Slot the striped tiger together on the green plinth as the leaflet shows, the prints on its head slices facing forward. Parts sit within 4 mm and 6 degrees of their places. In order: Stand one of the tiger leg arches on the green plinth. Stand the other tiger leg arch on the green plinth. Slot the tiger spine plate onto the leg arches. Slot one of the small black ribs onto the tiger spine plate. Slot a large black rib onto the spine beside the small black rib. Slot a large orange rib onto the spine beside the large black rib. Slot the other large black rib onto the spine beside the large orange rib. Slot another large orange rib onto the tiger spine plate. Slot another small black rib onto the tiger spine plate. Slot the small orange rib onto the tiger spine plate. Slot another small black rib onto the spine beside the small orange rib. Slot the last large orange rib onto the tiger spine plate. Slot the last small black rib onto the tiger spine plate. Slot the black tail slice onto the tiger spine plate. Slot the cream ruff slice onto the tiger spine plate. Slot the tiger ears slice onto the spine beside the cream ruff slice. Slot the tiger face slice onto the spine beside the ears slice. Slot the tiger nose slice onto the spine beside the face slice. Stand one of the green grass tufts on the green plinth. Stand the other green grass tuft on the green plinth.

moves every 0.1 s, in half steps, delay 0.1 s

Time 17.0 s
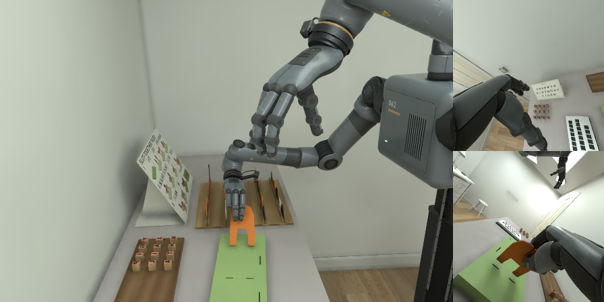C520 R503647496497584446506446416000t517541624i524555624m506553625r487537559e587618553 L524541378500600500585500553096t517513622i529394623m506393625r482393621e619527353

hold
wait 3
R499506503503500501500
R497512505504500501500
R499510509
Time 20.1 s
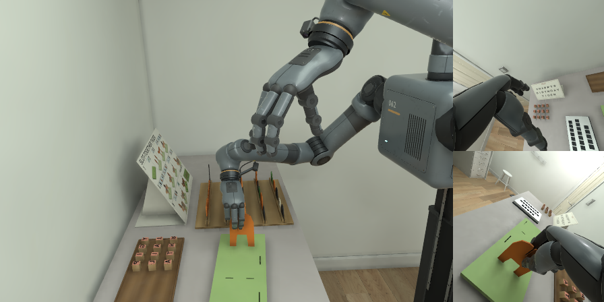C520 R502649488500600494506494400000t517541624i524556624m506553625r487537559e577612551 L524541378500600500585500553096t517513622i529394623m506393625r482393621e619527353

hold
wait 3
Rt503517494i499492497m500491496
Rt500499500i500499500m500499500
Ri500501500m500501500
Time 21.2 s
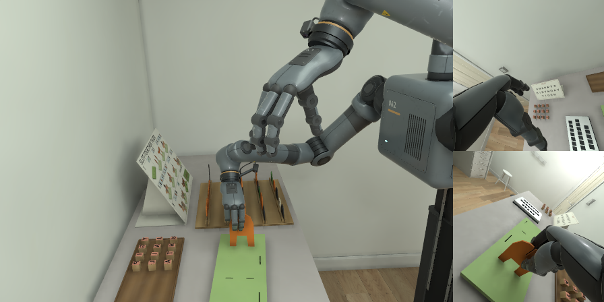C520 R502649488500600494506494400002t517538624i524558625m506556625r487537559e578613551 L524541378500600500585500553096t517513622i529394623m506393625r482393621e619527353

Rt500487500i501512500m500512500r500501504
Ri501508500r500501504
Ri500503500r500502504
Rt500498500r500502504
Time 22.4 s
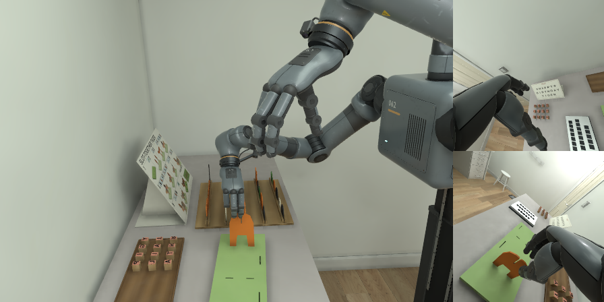C520 R502635490499600494504494400026t517525624i525568625m506568625r487540567e576610552 L524541377500600500585500553096t517513622i529394623m506393625r482393621e619527353

R493474570499530498500
R491486576500536500500
R491492576502538499500
R491496575501538497500e537510524
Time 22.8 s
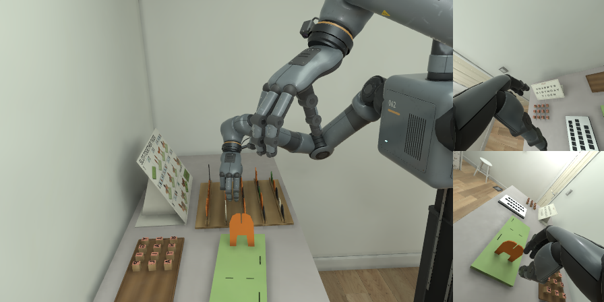C520 R500630505498600494481494402026t517525624i525568625m506568625r487540567e580610560 L524541378500600500585500553096t517513622i529394623m506393625r482393621e619527353

R491498575500538500500
R491500575500538500500
R491500576502538499500
R491500576500538500500
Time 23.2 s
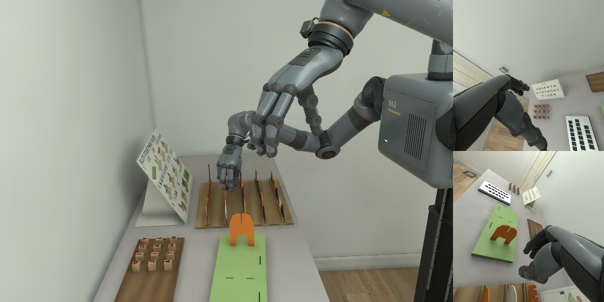C520 R498629521498600495454494412026t517525624i525568625m506568625r487540567e588612565 L524541377500600500585500553096t517513622i529394623m506393625r482393621e619526353

R491500576500538500500
R491500576502538499500
R493500574502538499500
R491500575500538500500
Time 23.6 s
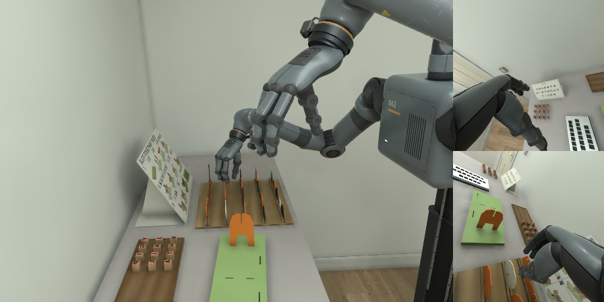C520 R496629538497600496430495429026t517525624i525568625m506568625r487540567e595613569 L524541378500600500585500553096t517513622i529394623m506393625r482393621e619526353

R491500576500538500500
R491500576502538499500
R491500575502538499500
R491500575500538500500e508504499
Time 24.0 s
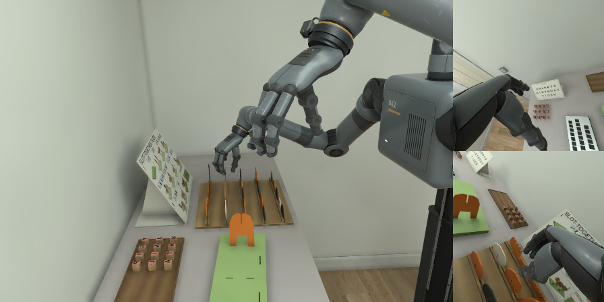C520 R494630555496600497412496452026t517525624i525568625m506568625r487540567e599613572 L524541378500600500585500553096t517513622i529394623m506393625r482393621e619526353

R491498575500538500500
R491502575502538499500
R491502576502538499500
R493508574502534499500
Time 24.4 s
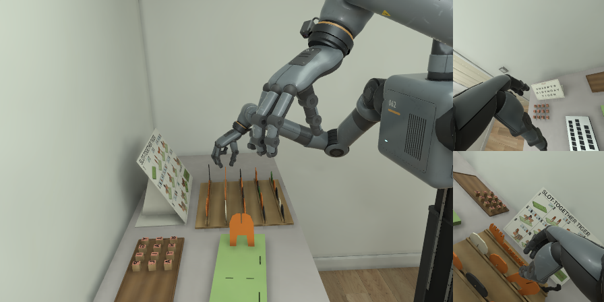C520 R492630571496600498402496479026t517525624i525568625m506568625r487540567e600613572 L524541377500600500585500553096t517513622i529394623m506393625r482393621e619526353

R490512573501528502500
R491518558501518502500
R496520533
R499516511502502499500
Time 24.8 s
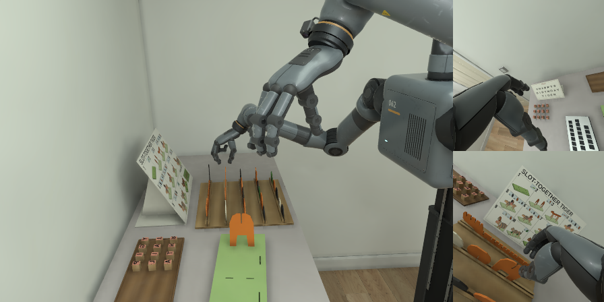C520 R490633585496600499400496497026t517525624i525568625m506568625r487540567e600612573 L524541378500600500585500553096t517513622i529394623m506393625r482393621e619526353

hold
hold
hold
hold
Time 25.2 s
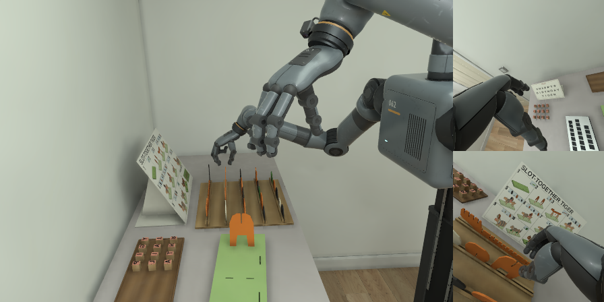C520 R490634586496600500400496497026t517525624i525568625m506568625r487540567e600612573 L524541377500600500585500553096t517513622i529394623m506393625r482393621e619526353

hold
R500522500
R501542497
R501556497499500498500
R500558500
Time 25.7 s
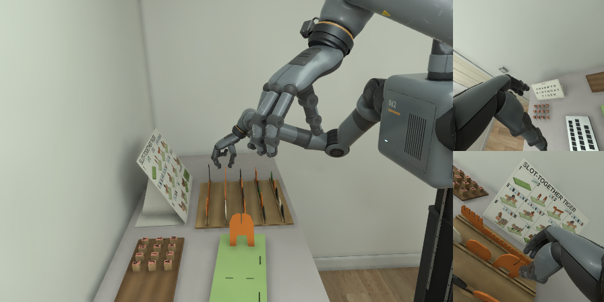C520 R490639585496600500400496497026t517525624i525568625m506568625r487540567e601613572 L524541378500600500585500553096t517513622i529394623m506393625r482393621e619526353

R500548500
R500534500
R500516500
hold
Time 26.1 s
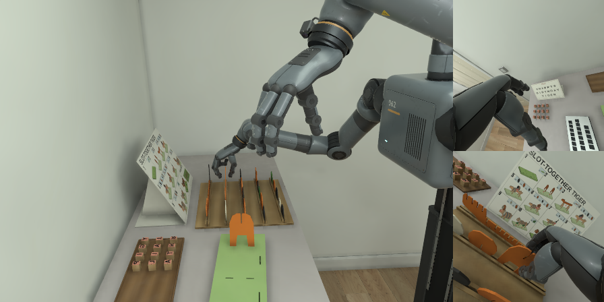C520 R490649585497600500400497497026t517525624i525568625m506568625r487540567e602615570 L524541378500600500585500553096t517513622i529394623m506393625r482393621e619526353

hold
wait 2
Rt500507500i499495500m500495500
hold
Rt500506500i499494500m500495500
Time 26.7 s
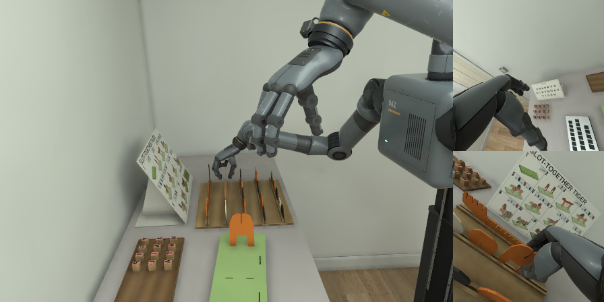C520 R490650585497600500400497497021t517528624i525566625m506566625r487540567e602615570 L524541378500600500585500553096t517513622i529394623m506393625r482393621e619526353

Rt500506500i499494500m500494500
Rt500505500i499494500m500495500
Rt500506500i499494500m500494500
Rt500506500i499494500m500494500
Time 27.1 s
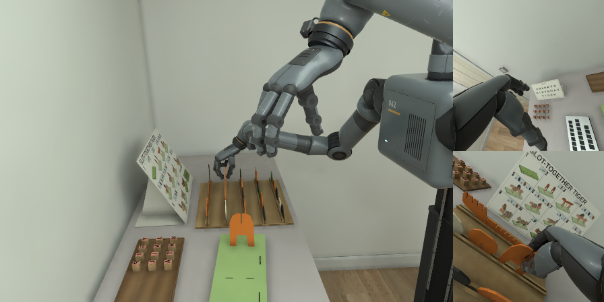C520 R490650585497600500400497497007t517535624i525558625m506559625r487540567e602615570 L524541378500600500585500553096t517513622i529394623m506393625r482393621e619526353

Rt500506500i499494500m500494500
Rt500502499i500498499m500499499
Rt501513495i499493497m500495497r500500499
Rt503525488i499488494m500490493r500500497
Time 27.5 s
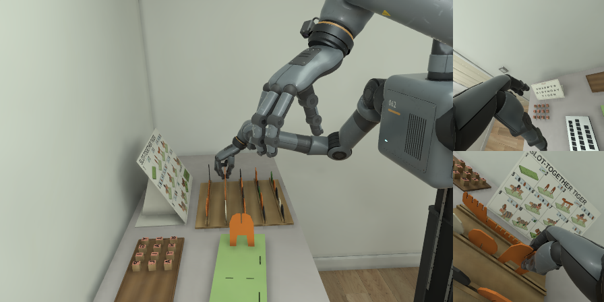C520 R490650585497600500400497497000t517538624i524555625m506555625r487540567e602615570 L524541377500600500585500553096t517513622i529394623m506393625r482393621e619526353

Rt505532484i499484492m500486492
Ri499483492r500500497
Rt506529485r500498496
Rr500497496
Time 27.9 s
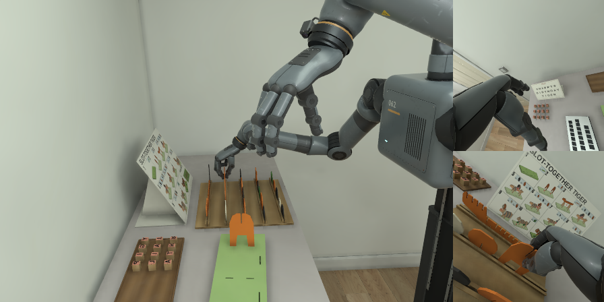C520 R490650585497600500400497497000t517541623i524554625m506554624r487540563e602615570 L524541378500600500585500553096t517513622i529394623m506393625r482393621e619526353

hold
hold
hold
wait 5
R502486499
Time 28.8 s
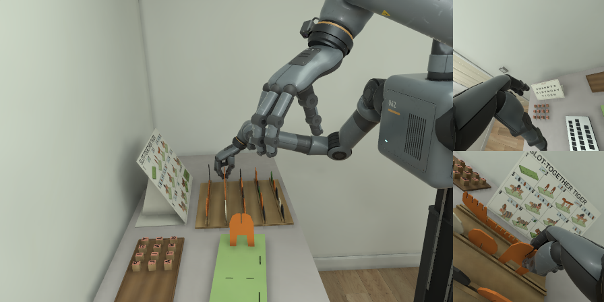C520 R490650585497600500400497497000t517541623i524554625m506554624r487537560e602615570 L524541378500600500585500553096t517513622i529394623m506393625r482393621e619526353

R502468499
R501440502
R500416500
R501400496498496501500
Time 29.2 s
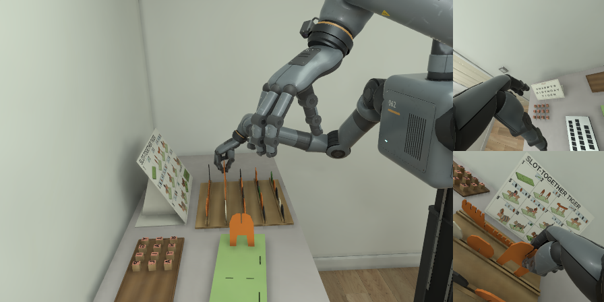C520 R491640586497600500400497497000t517541623i524554625m506554624r487537560e601614571 L524541378500600500585500553096t517513622i529394623m506393625r482393621e619526353

R502396487499492503500
R505400469495484504500
R507412449494476506500
R506430429492470509500
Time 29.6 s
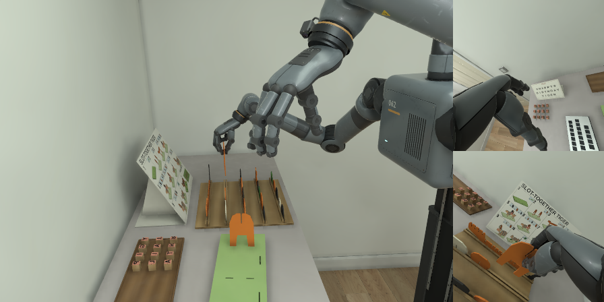C520 R491619581494600497401494488000t517541623i524554625m506554624r487537560e598610575 L524541378500600500585500553096t517513622i529394623m506393625r482393621e619526353

R508450409490466509500
R509472400490466508500
R510486396490466508500e494518475
R508498394490466509500
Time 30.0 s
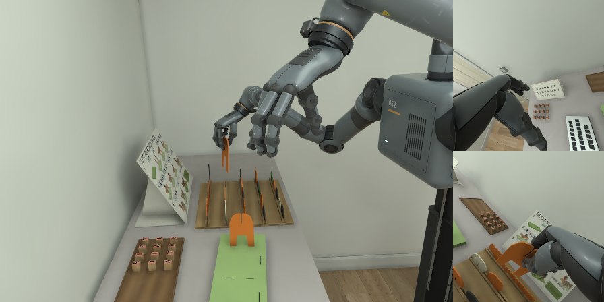C520 R493609561489599489407486465000t517541623i524554625m506554624r487537560e596610574 L524541378500600500585500553096t517513622i529394623m506393625r482393621e619526353

R508504394490468509500
R509506394492468509500
R510506396490468509500
R508506396490466509500
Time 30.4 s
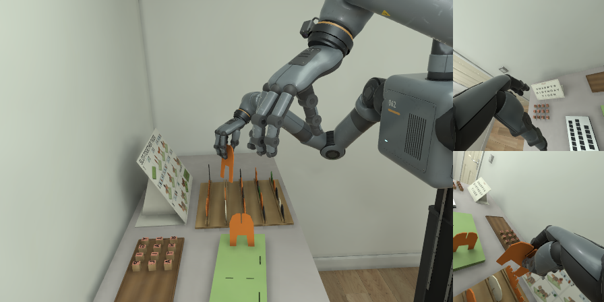C520 R495610537486597480420477445000t517541623i524554625m506554624r487537560e595614568 L524541378500600500585500553096t517513622i529394623m506393625r482393621e619526353

R508508394490466509500
R508506394490468509500
R509506394490468509500e482512464
R508506396490466509500e479510463
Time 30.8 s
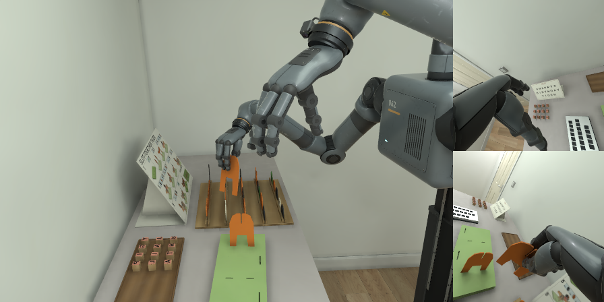C520 R496611514485594470438467429000t517541623i524554625m506554624r487537560e593616562 L524541378500600500585500553096t517513622i529394623m506393625r482393621e619526353

R508508396490466509500e477506463
R508506396492468509500e476504464
R508508396492468509500
R506516397490468509500
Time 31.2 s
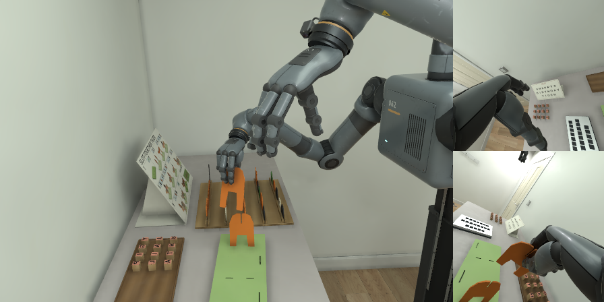C520 R498612490488591461460459418000t517541623i524554625m506554624r487537560e588618554 L524541378500600500585500553096t517513622i529394623m506393625r482393621e619526353

R505526399490468509500
R505542406490468509500
R506558416490468509500
R505576431492468509500
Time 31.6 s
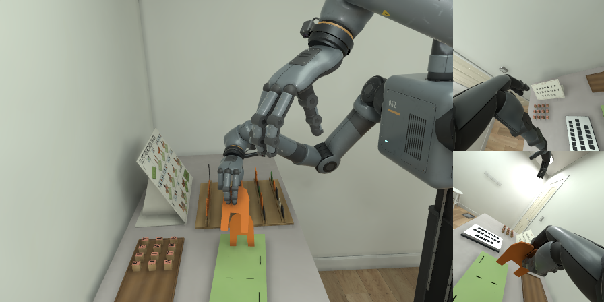C520 R500619469492587452484451414000t517541623i524554625m506554624r487537560e582618545 L524541377500600500585500553096t517513622i529394623m506393625r482393621e619526353

R502588449492470509500
R500592468494478508500
R501588483496486506500
R501566496
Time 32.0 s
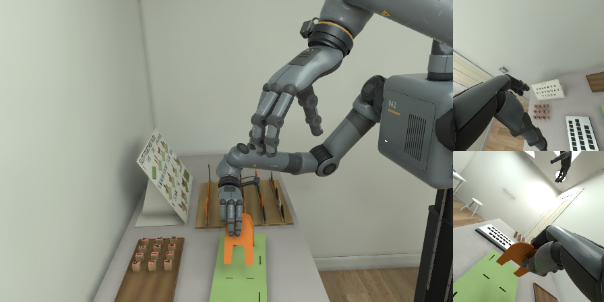C520 R501638458498584447504447416000t517541623i524554625m506554624r487537560e579617538 L524541377500600500585500553096t517513622i529394623m506393625r482393621e619527353

R500538500
R501516502
hold
hold
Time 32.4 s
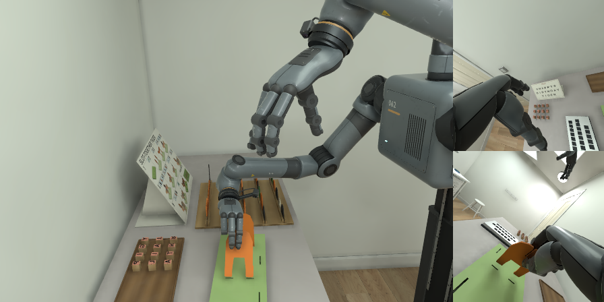C520 R501646458498584446506446416000t517541623i524554625m506554624r487537560e579617536 L524541378500600500585500553096t517513622i529394623m506393625r482393621e619527353

R500500500
hold
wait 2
R501498502502506493500
R499498503503512489500
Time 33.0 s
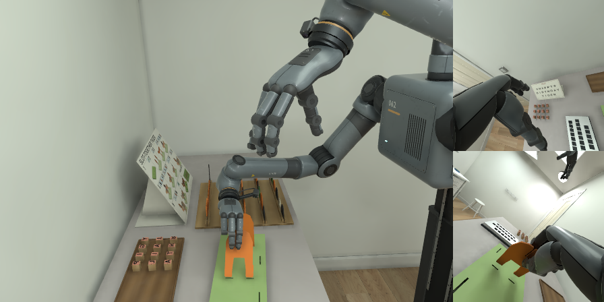C520 R501646458498584446505446416000t517541623i524554625m506554624r487537560e579617536 L524541377500600500585500553096t517513622i529394623m506393625r482393621e619527353

R501502502501510491500
R501506502
R500508500
R500508500
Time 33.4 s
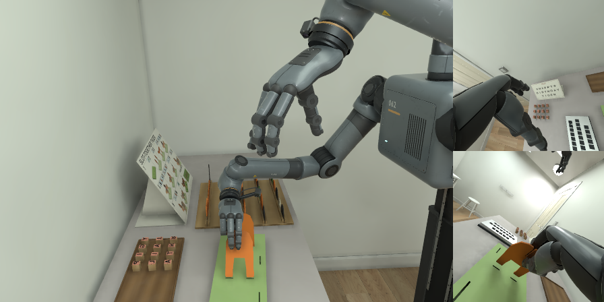C520 R501647458500585447497447415000t517541623i524554625m506554624r487537560e580618536 L524541378500600500585500553096t517513622i529394623m506393625r482393621e619527353

hold
hold
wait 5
R500502500
R501506502
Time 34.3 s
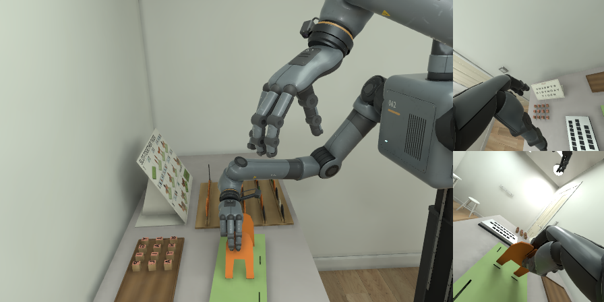C520 R501648458499585447497447415000t517541623i524554625m506554624r487537560e580618536 L524541377500600500585500553096t517513622i529394623m506393625r482393621e619527353

R499506504
R501506508
R501504510
R501504510503502501500
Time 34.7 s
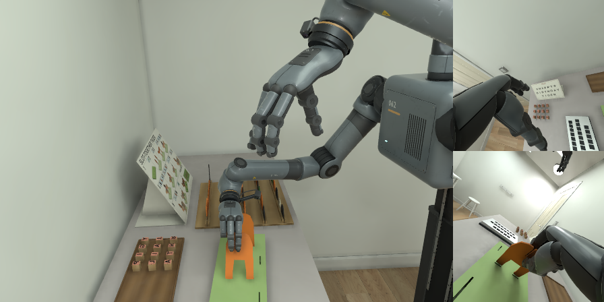C520 R501649459500585447497447415000t517541623i524554625m506554624r487537560e581618536 L524541377500600500585500553096t517513622i529394623m506393625r482393621e619527353

R499498496515502499500
R500492481527500498500
R498488473531500498500
R498490469533500498500
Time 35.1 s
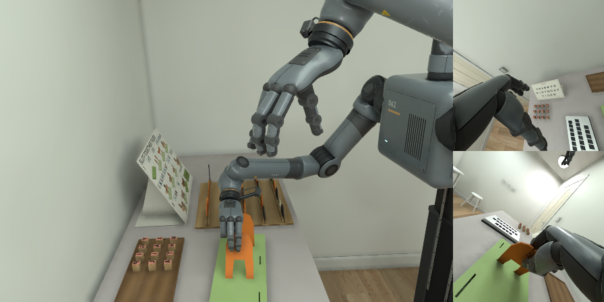C520 R501649459500590456496456410000t517541623i524554625m506554624r487537560e579617537 L524541378500600500585500553096t517513622i529394623m506393625r482393621e619526353

R498494469533500498500
R498496469533500498500
R498496469531500498500
R499498471529500499500
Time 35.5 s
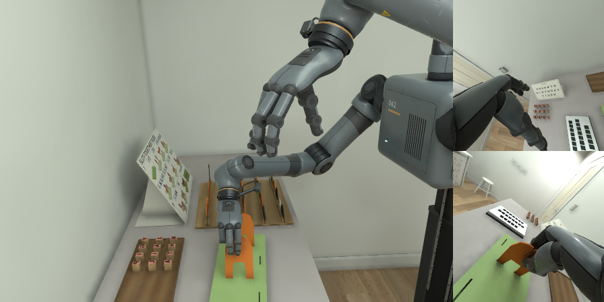C520 R500648453501598479496480402000t517541623i524554625m506554624r487537560e572613533 L524541377500600500585500553096t517513622i529394623m506393625r482393621e619527353

R498498482518500498500
R500498494
R502500499500500500500
hold
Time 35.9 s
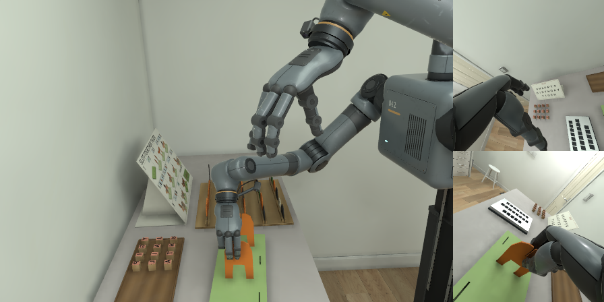C520 R500647449502600494496494400000t517541623i524554625m506554624r487537560e568609528 L524541377500600500585500553096t517513622i529394623m506393625r482393621e619527353

hold
hold
hold
R500502500
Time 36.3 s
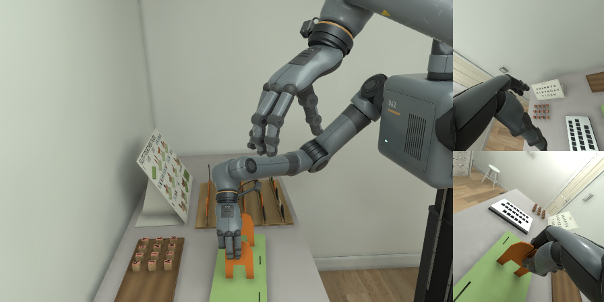C520 R500647449502600493496494400000t517541623i524554625m506554624r487537560e568609528 L524541378500600500585500553096t517513622i529394623m506393625r482393621e619527353

R501506502
R501508502
R500508500
R500504500
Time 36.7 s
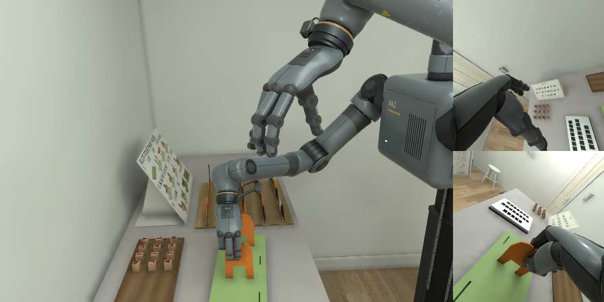C520 R500649450502600493496493400000t517541623i524555625m506554624r487537560e569609528 L524541378500600500585500553096t517513622i529394623m506393625r482393621e619527353

hold
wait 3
Rt503515494i499491497m500493497
Rt499500500i500499500m500499500
Rt500499500i500501500m500501500
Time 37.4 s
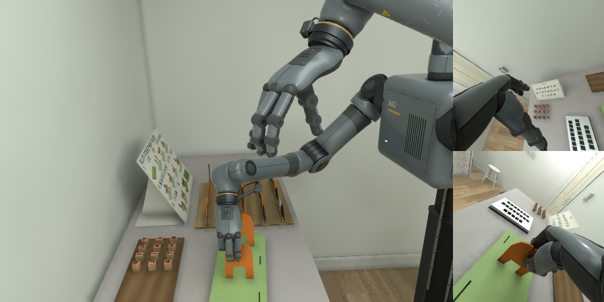C520 R500649450502600493496493400000t517541623i524555625m506555624r487537560e569609528 L524541378500600500585500553096t517513622i529394623m506393625r482393621e619527353

Rt500499500i500502500m500502500
Rt500499499i500502499m500502499
Rt500498499i500502499m500503499
Rt500491500i501508500m500508500r500501503
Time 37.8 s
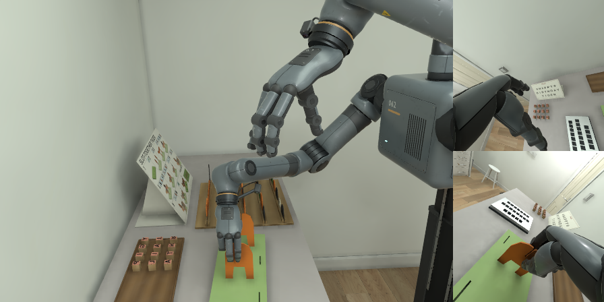C520 R500649450502600493496493400002t517538623i524557625m506557624r487537560e569609528 L524541377500600500585500553096t517513622i529394623m506393625r482393621e619527353

Rt500488501i501511501m500511501r500501504
Ri501509500m500508501r500501504
Rr500502504
Ri500501500
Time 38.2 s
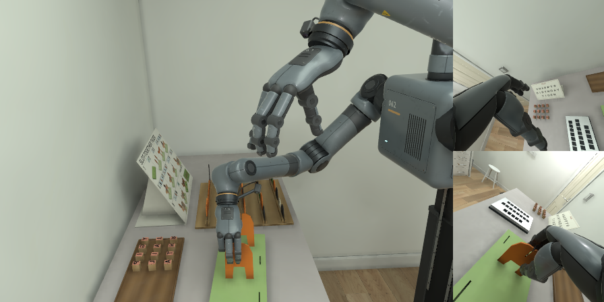C520 R500649450502600493496493400022t517528624i525567625m506567624r487538563e569609528 L524541377500600500585500553096t517513622i529394623m506393625r482393621e619527353

Rt500499500
R500494500r500501501
R500480500
R500460500
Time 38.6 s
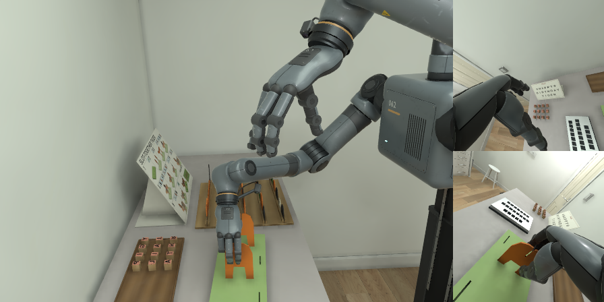C520 R500649450502600493496493400025t517526624i525568625m506568625r487540566e569609528 L524541377500600500585500553096t517513622i529394623m506393625r482393621e619527353

R500438500
R498432513500502500500
R493440538500508500500
R486454561499516498500e508506531
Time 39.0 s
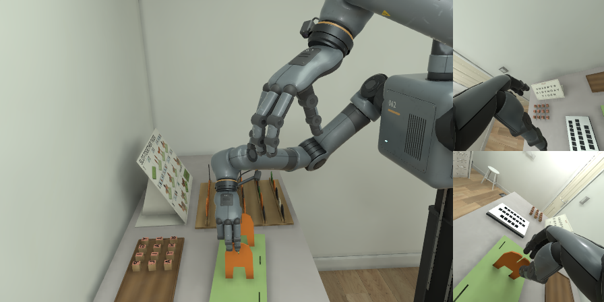C520 R500637450502600493495493400025t517526624i525568625m506568625r487540567e567607530 L524541377500600500585500553096t517513622i529394623m506393625r482393621e619526353

R480472580501526497500
R479486591502534499500
R479494591502536499500
R479498591502536499500
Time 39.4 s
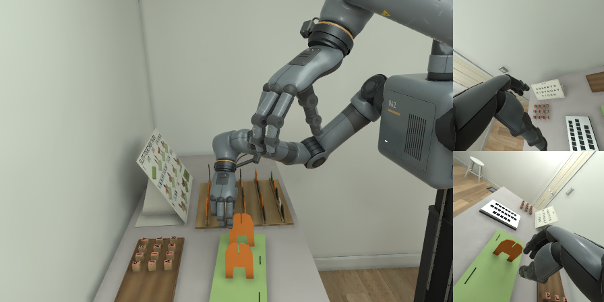C520 R496630467501600493477494403025t517526624i525568625m506568625r487540567e570610539 L524541377500600500585500553096t517513622i529394623m506393625r482393621e619527353

R479502591502536499500
R479502589504536499500
R477502590504536499500
R477502592502536499500
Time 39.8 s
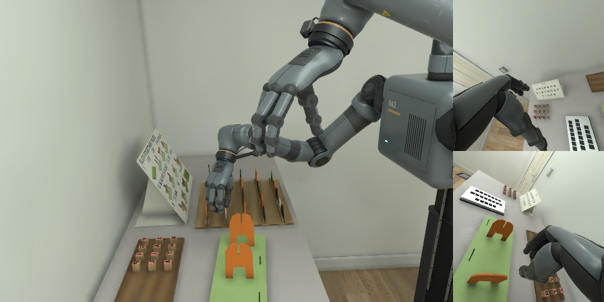C520 R491630486500600495451495413025t517526624i525568625m506568625r487540567e576612548 L524541378500600500585500553096t517513622i529394623m506393625r482393621e619527353

R479504591502536499500
R479502589502536499500
R479502589502536499500
R479504591504536499500
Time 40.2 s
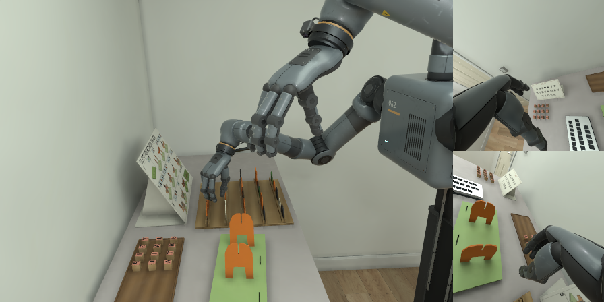C520 R486631506500600496429497429025t517526624i525568625m506568625r487540567e581613554 L524541378500600500585500553096t517513622i529394623m506393625r482393621e619527353

R479504589504536499500e513502513
R477502590502536499500
R477502590502536499500
R479504591502536499500
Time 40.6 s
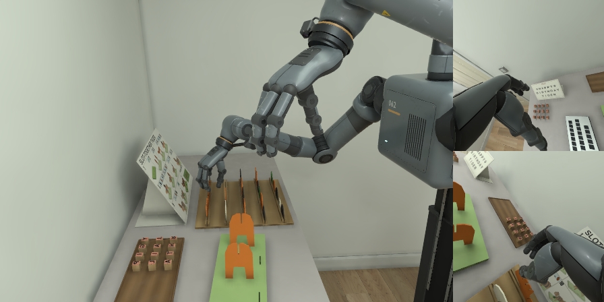C520 R481632526500600497413499451025t517526624i525568625m506568625r487540567e583613558 L524541378500600500585500553096t517513622i529394623m506393625r482393621e619527353

R481508588502536499500
R479516589504536499500
R478524587504536501500
R481540578503532501500
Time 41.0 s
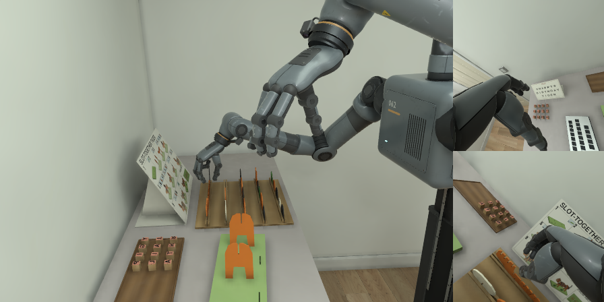C520 R477634546501600499403500476025t517526624i525568625m506568625r487540567e584612561 L524541378500600500585500553096t517513622i529394623m506393625r482393621e619527353

R486558559502526499500
R490560539502518499500
R495546516
R499528504
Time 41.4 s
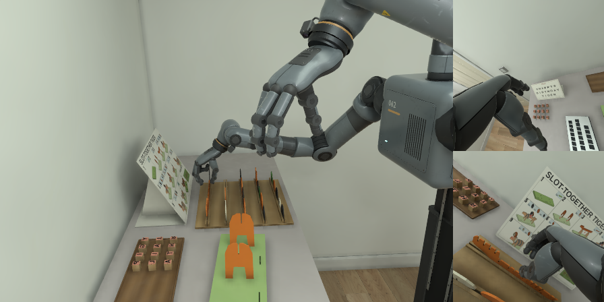C520 R473644559501600500400501496025t517526624i525568625m506568625r487540567e584612561 L524541378500600500585500553096t517513622i529394623m506393625r482393621e619527353

R500512500
hold
hold
hold
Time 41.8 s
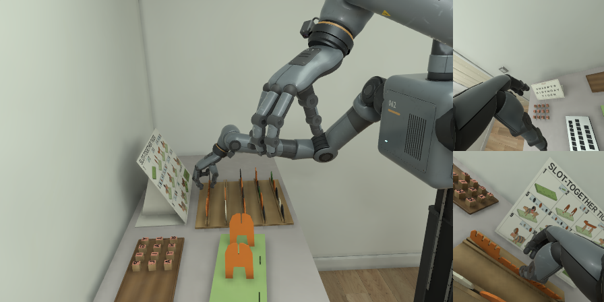C520 R473648560501600500400501497025t517526624i525568625m506568625r487540567e585613560 L524541377500600500585500553096t517513622i529394623m506393625r482393621e619527353

hold
R502522499
R502546499498502501500
R500560500
R500562500
